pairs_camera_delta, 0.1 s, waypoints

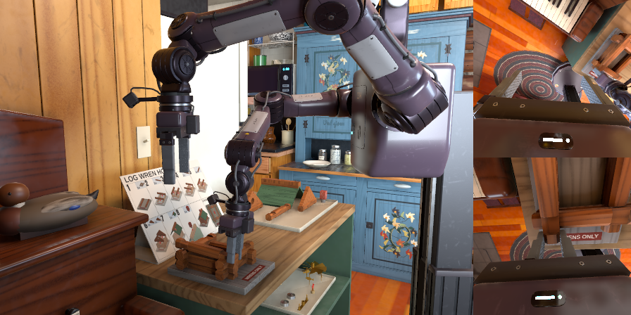R -6 270 1034, -7 99 10, 50 -5 86, 26. L -118 29 760, 1 99 15, 9 -15 99, 110. Base. Camera 499, -1 -99 -14

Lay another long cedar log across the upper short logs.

R: position x=-1 y=-1 z=+5 rotation rx=+0.3 ry=+0.2 rz=-1.7 grip=-26 | L: position x=+0 y=+0 z=+0 rotation rx=+0.0 ry=+0.0 rz=+0.1 | base forward=+0 left=+0 turn_left=+0.0
